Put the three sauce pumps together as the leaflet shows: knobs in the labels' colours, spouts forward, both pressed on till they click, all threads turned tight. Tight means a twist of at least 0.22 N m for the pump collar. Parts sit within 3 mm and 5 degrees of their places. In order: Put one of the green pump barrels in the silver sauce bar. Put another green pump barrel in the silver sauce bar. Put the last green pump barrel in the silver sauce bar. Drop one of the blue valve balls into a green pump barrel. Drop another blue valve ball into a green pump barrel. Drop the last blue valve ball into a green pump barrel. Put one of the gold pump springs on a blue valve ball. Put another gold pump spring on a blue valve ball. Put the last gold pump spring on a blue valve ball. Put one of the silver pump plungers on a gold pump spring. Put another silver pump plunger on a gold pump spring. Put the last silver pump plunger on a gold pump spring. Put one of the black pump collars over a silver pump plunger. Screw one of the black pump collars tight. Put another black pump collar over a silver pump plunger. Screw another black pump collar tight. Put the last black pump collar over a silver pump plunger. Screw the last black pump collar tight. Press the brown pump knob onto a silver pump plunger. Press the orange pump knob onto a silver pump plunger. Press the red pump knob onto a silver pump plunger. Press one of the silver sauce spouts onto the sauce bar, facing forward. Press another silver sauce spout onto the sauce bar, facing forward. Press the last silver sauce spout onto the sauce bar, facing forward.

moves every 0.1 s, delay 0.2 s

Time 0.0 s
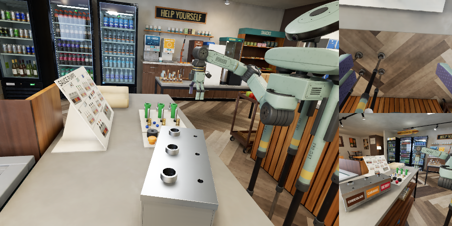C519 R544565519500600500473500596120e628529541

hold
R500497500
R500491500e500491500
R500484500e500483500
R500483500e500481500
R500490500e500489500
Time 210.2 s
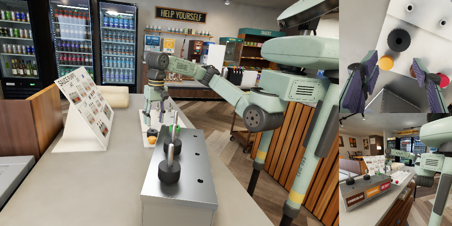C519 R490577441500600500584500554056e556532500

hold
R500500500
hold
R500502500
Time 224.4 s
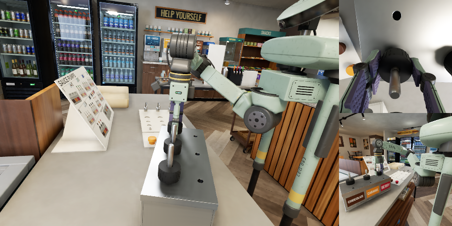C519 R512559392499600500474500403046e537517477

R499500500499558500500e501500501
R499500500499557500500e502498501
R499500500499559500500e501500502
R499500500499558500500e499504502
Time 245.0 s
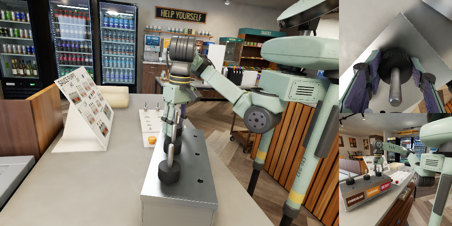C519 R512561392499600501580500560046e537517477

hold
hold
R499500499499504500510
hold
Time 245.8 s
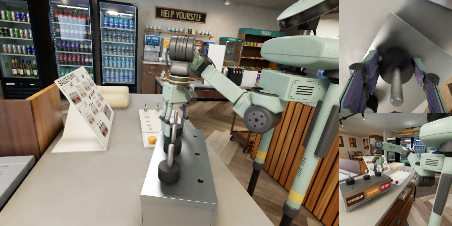C519 R511561392499600500587501549056e538516477

hold
R500485501
R500470501
R500457504
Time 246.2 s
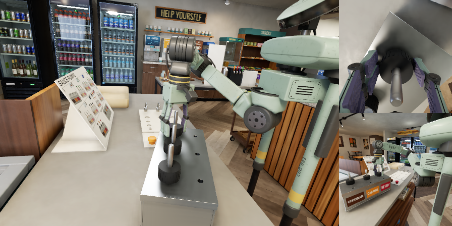C519 R511559392499600500587501548056e538515477

R500454509
R499463519500499500500
R499479529500497500492
R498500539500495499500
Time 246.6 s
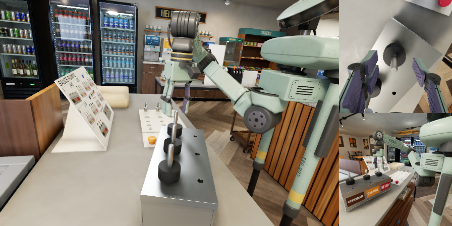C519 R511541396499600499587501549056e541510476

R498518543501494499500
R497532544501494500500e516531534
R498539541501494500500e524524533
R498543538501494500500e529519530
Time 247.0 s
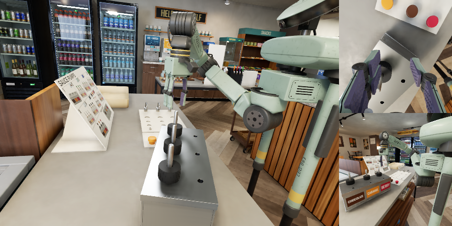C519 R511546413499600499583501556048e547520489

R499545535501494500500e531515527
R499547529500496500500e528514522
R499547523500498500500e521517518
R499541517500499500500e513520513
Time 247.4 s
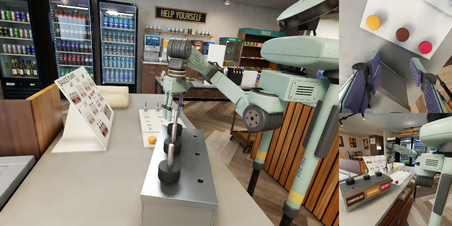C519 R511566427500600500578500562048e560527500

R499530512
R500515507
hold
R500500500
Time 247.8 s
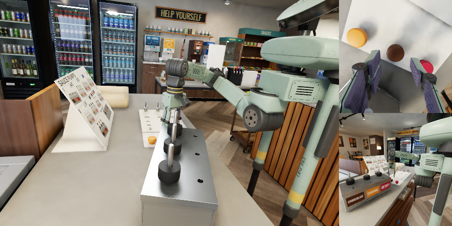C519 R511579433500600500578500563048e564534504

hold
R499501500
R499508500
R498515499
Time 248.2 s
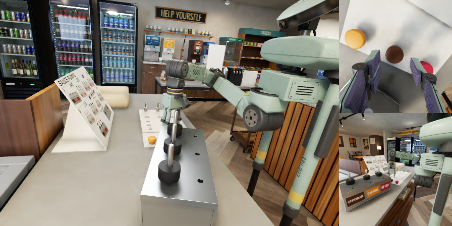C519 R510579433500600500578500563048e564534504

R499520499
R499521499
R500517500
R500510500
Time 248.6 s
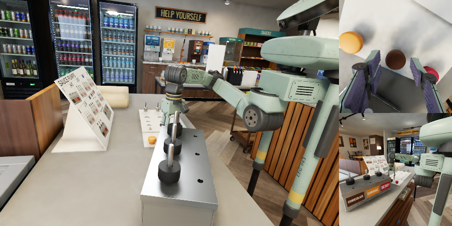C519 R510586433500600500578500563048e563538505

R500504500
R500501500
hold
R500500500500500500460
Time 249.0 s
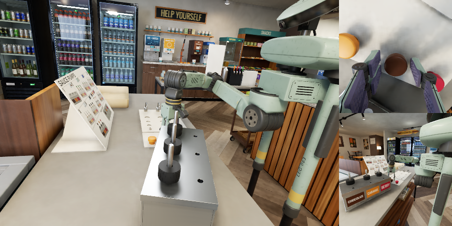C519 R510589433500600500578500563048e563540505

R500500500500500500460
R500500500500500500460
R500500500500500500460
R500500500500500500465
hold
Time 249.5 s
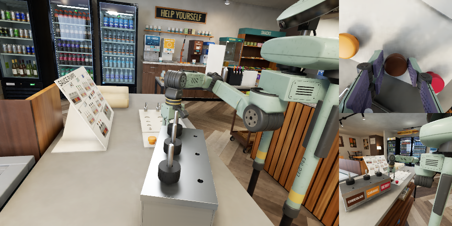C519 R510589433500600500578500563034e563540505

hold
hold
R500499500
R500494500
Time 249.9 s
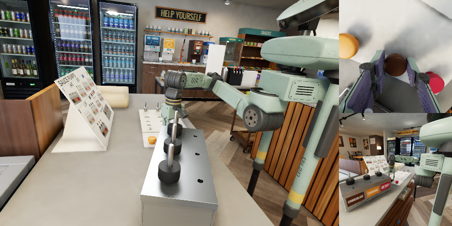C519 R510589433500600500578500563033e563540505

R500488500
R500484500e501489498
R500485500
R500491500
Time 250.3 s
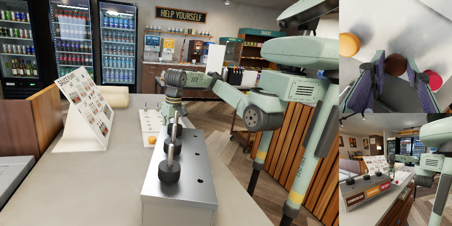C519 R510586433500600500578500563033e563537505

hold
hold
hold
R500487495
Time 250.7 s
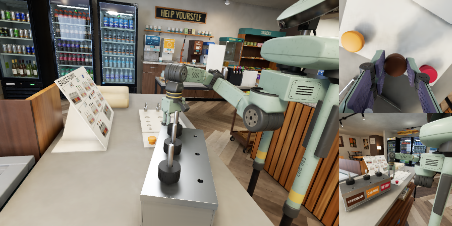C519 R510583433500600500578500563033e563536504

R500473490
R499460485500499500500
R499453481
R499450476500498500500e485468479
